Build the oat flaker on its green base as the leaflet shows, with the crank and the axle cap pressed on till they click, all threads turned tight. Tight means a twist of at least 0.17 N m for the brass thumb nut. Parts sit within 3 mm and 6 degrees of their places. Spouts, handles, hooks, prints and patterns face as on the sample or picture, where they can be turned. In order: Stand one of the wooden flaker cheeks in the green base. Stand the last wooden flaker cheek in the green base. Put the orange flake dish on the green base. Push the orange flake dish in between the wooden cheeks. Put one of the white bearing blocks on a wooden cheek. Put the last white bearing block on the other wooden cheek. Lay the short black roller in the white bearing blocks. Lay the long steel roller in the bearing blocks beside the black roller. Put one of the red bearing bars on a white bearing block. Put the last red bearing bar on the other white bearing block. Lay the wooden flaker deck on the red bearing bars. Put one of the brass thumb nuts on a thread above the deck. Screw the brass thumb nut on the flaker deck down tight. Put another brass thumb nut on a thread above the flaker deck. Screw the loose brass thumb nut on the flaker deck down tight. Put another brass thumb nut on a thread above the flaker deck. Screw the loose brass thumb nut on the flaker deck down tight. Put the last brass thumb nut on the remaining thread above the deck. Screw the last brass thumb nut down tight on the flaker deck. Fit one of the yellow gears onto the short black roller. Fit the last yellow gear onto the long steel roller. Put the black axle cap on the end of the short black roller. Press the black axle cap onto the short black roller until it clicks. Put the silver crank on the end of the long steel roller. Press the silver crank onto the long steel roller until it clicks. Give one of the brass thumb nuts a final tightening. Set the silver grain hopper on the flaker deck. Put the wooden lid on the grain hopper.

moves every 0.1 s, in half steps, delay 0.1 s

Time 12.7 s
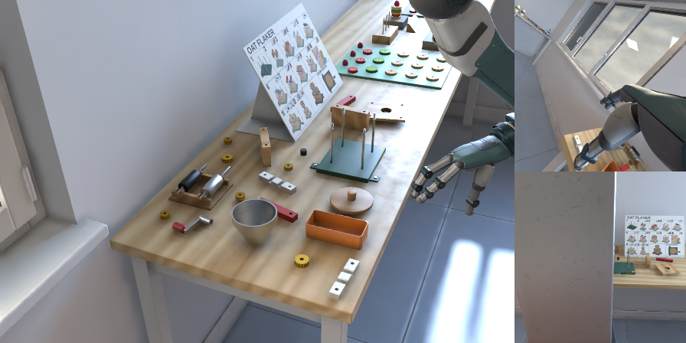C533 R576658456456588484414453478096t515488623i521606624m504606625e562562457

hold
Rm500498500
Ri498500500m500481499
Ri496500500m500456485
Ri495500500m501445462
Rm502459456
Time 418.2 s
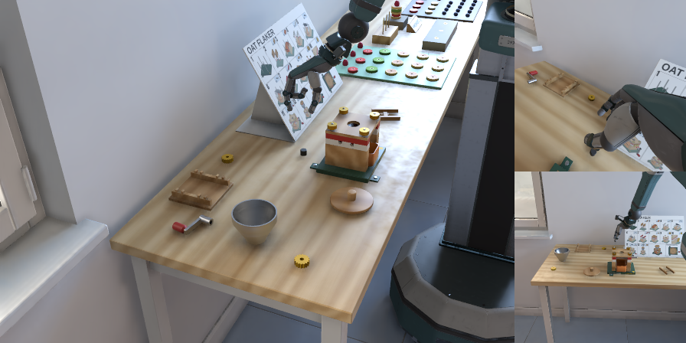C533 R519674584488592462407504537026t515518624i515575625m506544575e601552605

B553500500
B544500500
B532500500
R503498503 B516500500
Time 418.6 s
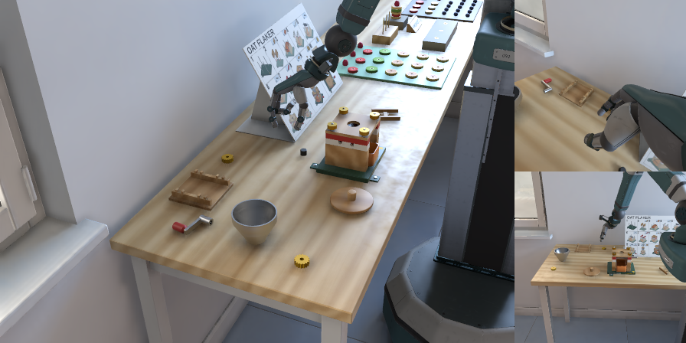C533 R510674565488592462407504537026t515518624i515575625m506544575e591552585

hold
hold
hold
hold
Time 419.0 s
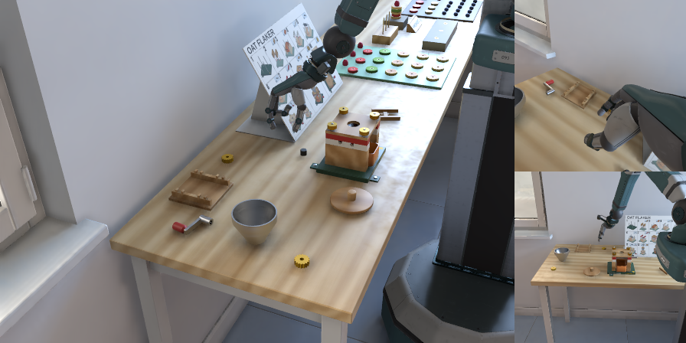C533 R509674563488592461407504537026t515518624i515575625m506544575e590552581

hold
hold
hold
hold
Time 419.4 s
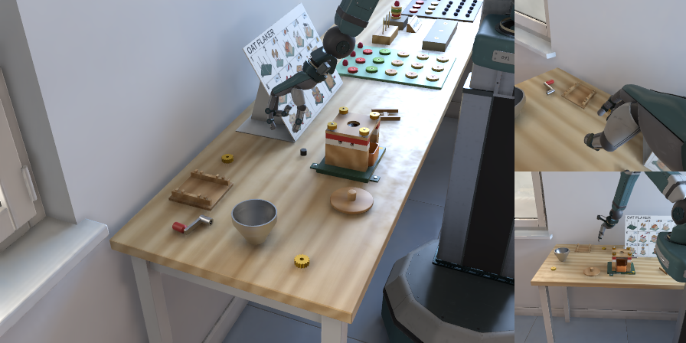C533 R509674563488592462407504537026t515518624i515575625m506544575e590552581

R483512510500504500500
R466524525498506499500
R445538538498510499500
R432548547497512501500
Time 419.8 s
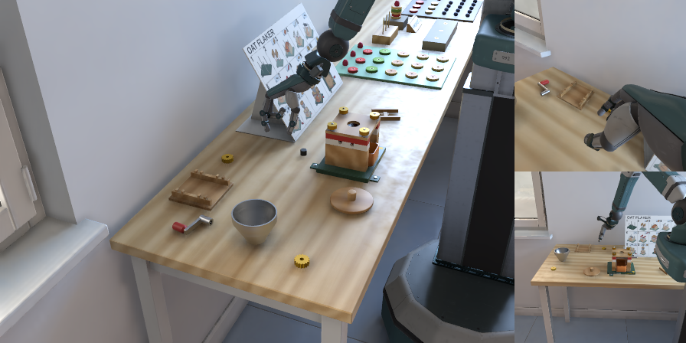C533 R504678566488591461409505540026t515518624i515575625m506544575e587555582

R428552552497514501500
R427552554497514501500
R426552556497514501500
R426552556497512501500
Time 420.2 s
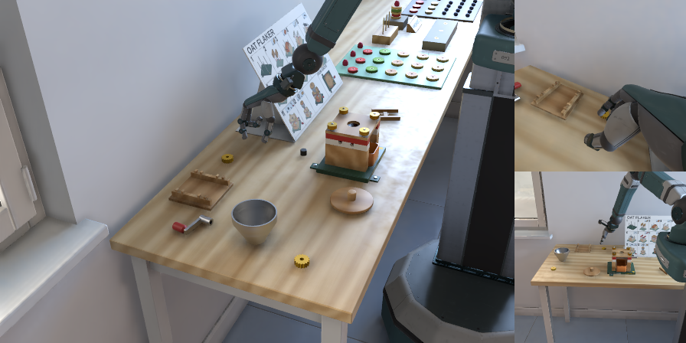C533 R488689577484591461413506549026t515518624i515575625m506544575e579569587

R430550553497512501500
R433548550497510501500
R448536541497508501500
R466524529499506502500
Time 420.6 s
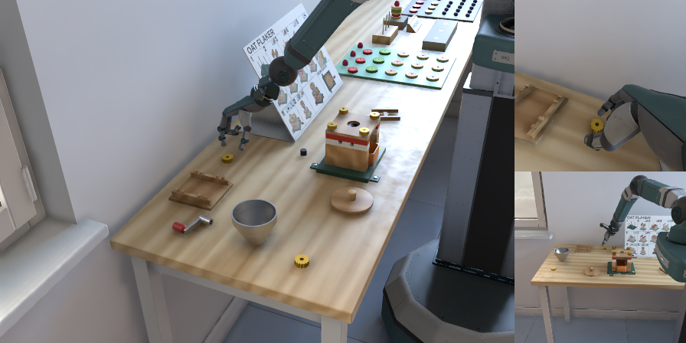C533 R474700587481590461417507556026t515518624i515575625m506544575e573588592

R485510515
R495502507
hold
hold
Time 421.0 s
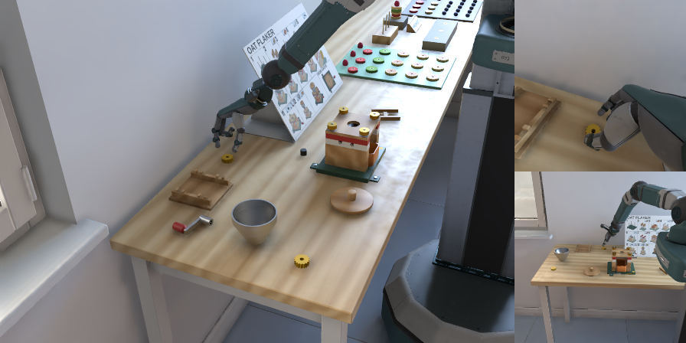C533 R471702589480590461418507557026t515518624i515575625m506544575e572595593

R501522503
R504540502
R502542501
R500530500
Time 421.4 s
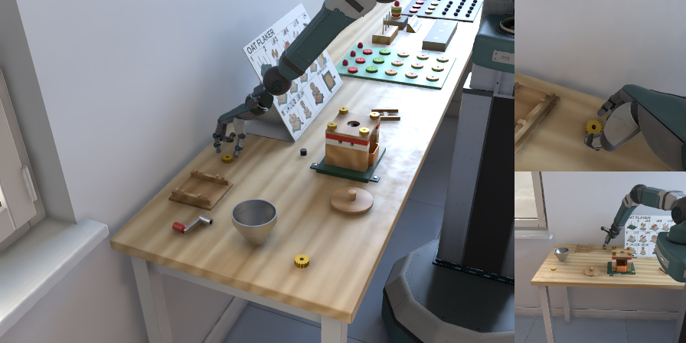C533 R471707590480590461418507557026t515518624i515575625m506544575e571598594

R502516501
R502506501
hold
Ri500501501
Rt500505500i500497501
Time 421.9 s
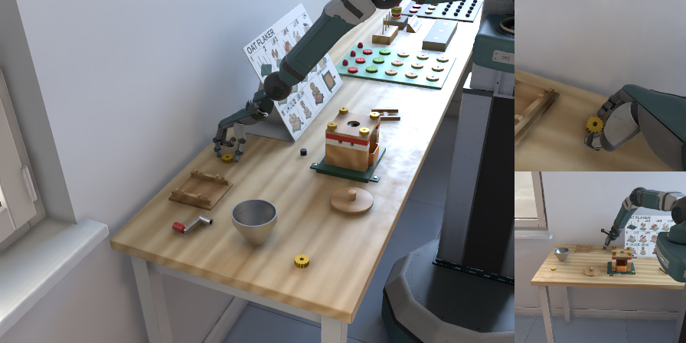C533 R471710590479590461418506557026t515518624i515575625m506544575e571602594

Ri499496500
Rt500505500i499495500
Rt500504500i500494500
Rt500504500
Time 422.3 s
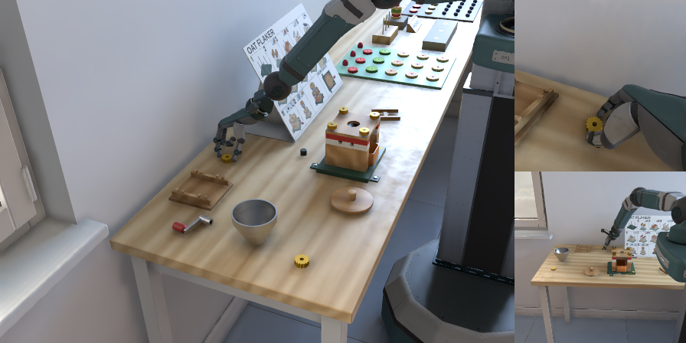C533 R471710590479590461418506557020t515523624i515573626m506544575e571602594

Rt500504500i500494500
Rt500504500i500493499
R502504496499500497500t500504500i500493499
Rt500502500i500496499
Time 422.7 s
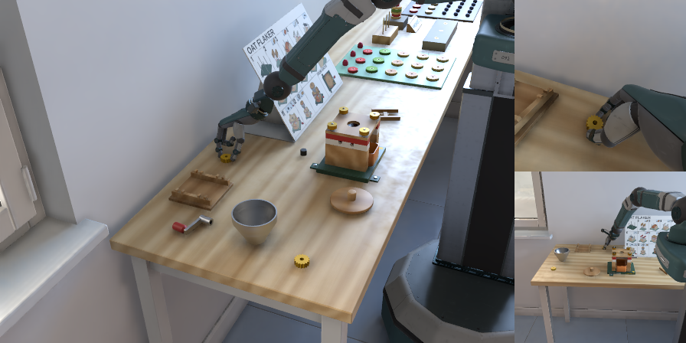C533 R471710590479590461418506557015t515527625i516568626m506544575e571602594

Rt501508498i501491498m500500498
Rt501514496i502485496m500500497
Rt501516495i502484495m500500497
Ri502483495m500500497
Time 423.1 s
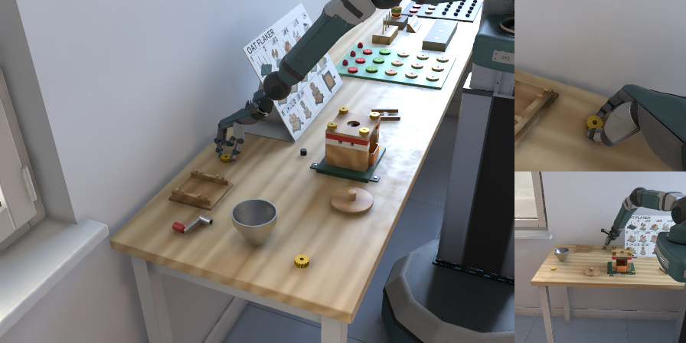C533 R471710590480590461418506557012t516528624i516567626m506544572e571602594

Rm500500497
Rm500500497
Rm500500497
Rt500505499i500496499m500500497
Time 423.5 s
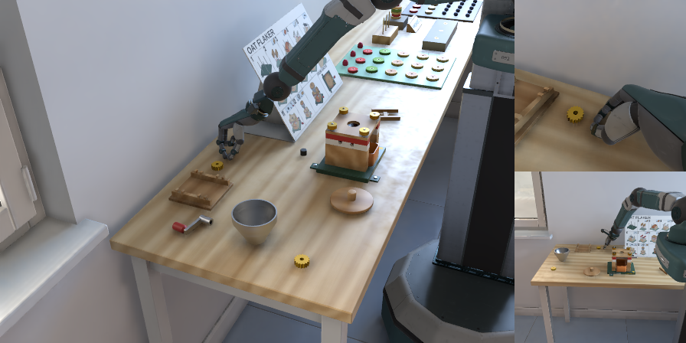C533 R471710590480590461418507557000t516540621i517553621m506544569e571602594

Rt499493504i498507504m500500506
R500500500t499494504
Rt499497503i499503503
R500500500t500503501i500499501
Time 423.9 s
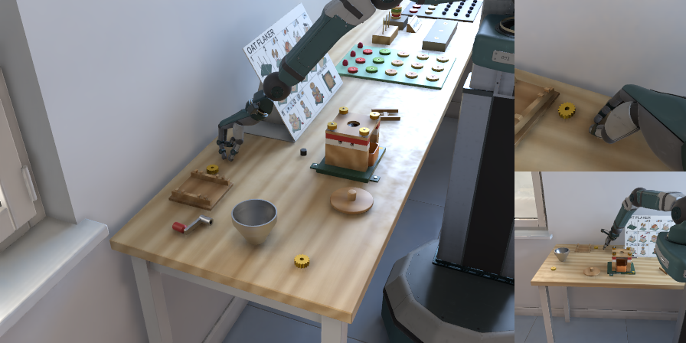C533 R471710590480590461418507557000t515535624i516557625m506543573e571602594

Rt500499500i499504501
Rt500483500i499521500
Rt500481500i499526499
Ri499526498
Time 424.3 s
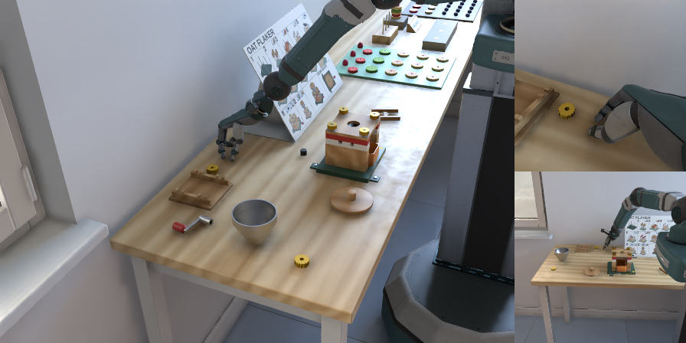C533 R471710590480590461418507557011t515528625i516565625m506544574e571602594

Ri500518498
Ri500511499
Ri500505500
Ri499501501
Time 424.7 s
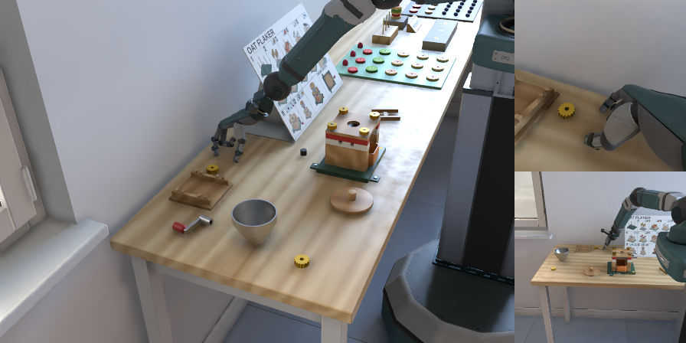C533 R471710590480590461418507557032t515518625i516586623m506544574e571602594

Ri499498502
Ri499496502
Ri499495501
Ri499494501
Ri499493501
R503490497i500492500
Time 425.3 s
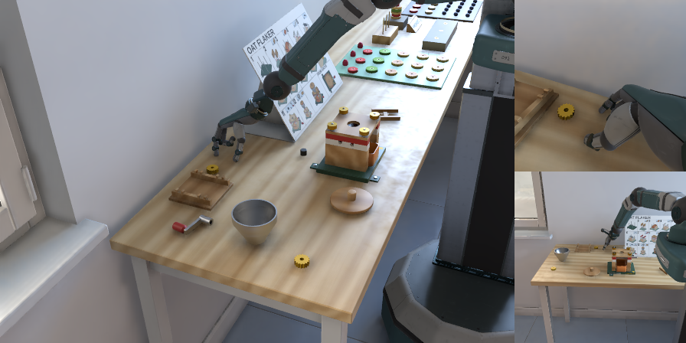C533 R470709590479590461418506557031t515518625i515583625m506544574e571602594

R503472497i500492500
R499458497
R501462498i500499500
R501476498i500501500
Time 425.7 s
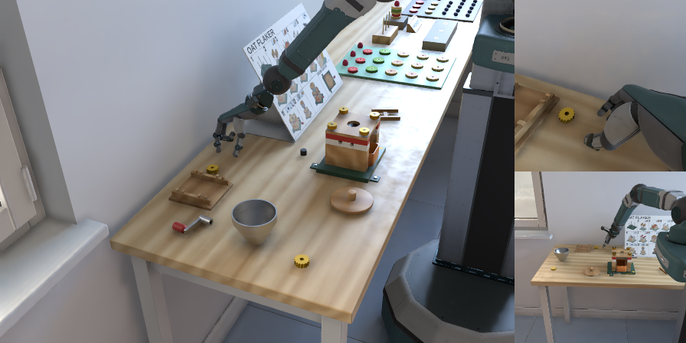C533 R471704590480590461418507557027t515518625i515575626m506544574e572597594

R500490500
hold
hold
hold
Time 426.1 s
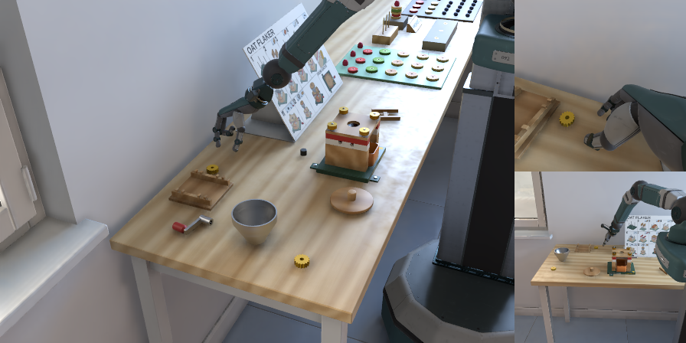C533 R471701590480590461418507557027t515518625i515576626m506544574e572594594

hold
hold
R501500498
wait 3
R489500485500498500500
R476500468500496500500
R465500455500494500500
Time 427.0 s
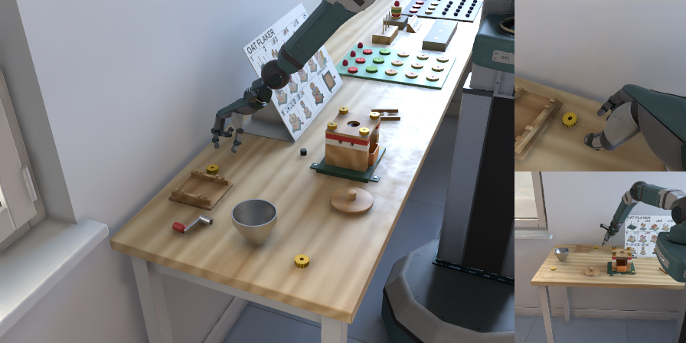C533 R469701588480590460418507556027t515518625i515576626m506544574e572595593

R462500447500492500500
R469500456500494500500
R478500469499496502500
R489500485
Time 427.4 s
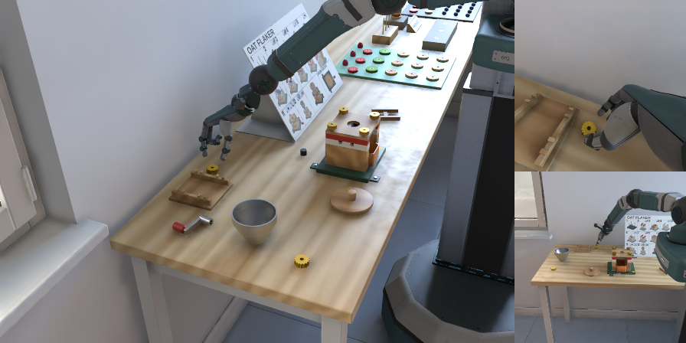C533 R462701578483590459415507552027t515518625i515576626m506544574e571604589

hold
R500500500500500500500
hold
hold
R500522500
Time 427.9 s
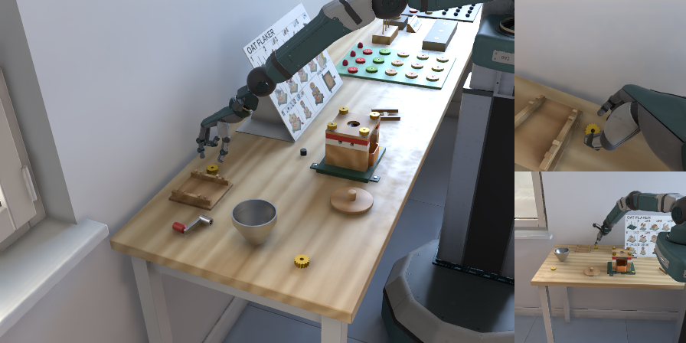C533 R461701577482590459415507552027t515518625i515576626m506544574e571606588

R500540500
R500544500
R500530500
R502516501
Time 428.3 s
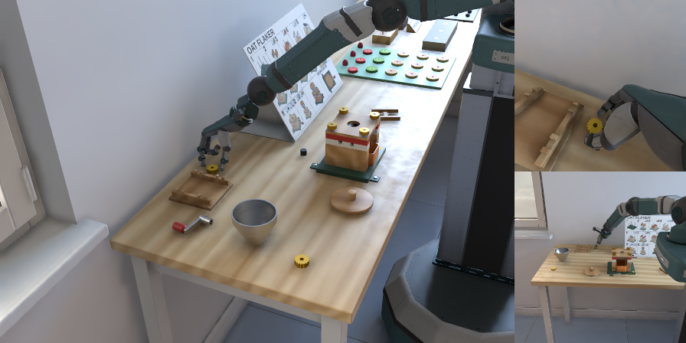C533 R461709577483590459415507552027t515518625i515576626m506544574e572614588

hold
hold
Rt500506500i500494500
hold
Rt500506500i500493500
